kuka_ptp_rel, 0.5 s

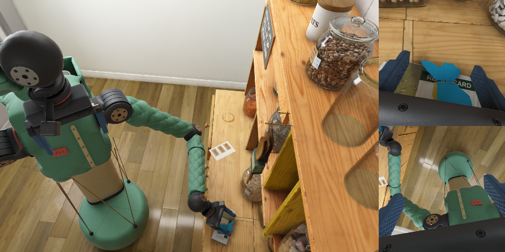R joints 154 14 -106 83 -29 102 -114, 536 95 1667, 0 0 -100, 0 -100 0, 110. L joints 3 46 -11 121 -3 -84 65, 698 514 888, 63 53 -57, 64 -77 0, 85. Torso joints 721. Camera 952 145 2125, -55 31 -78, 49 87 0

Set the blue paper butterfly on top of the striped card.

R: PTP_REL {A1 0.02, A2 -0.04, A3 0.02, A4 -0.17, A5 0.02, A6 0.13, A7 -0.05}
L: PTP_REL {A1 -0.70, A2 0.43, A3 -0.20, A4 7.98, A5 -0.15, A6 -7.45, A7 0.34}
SET_torso({t1 -1.3})
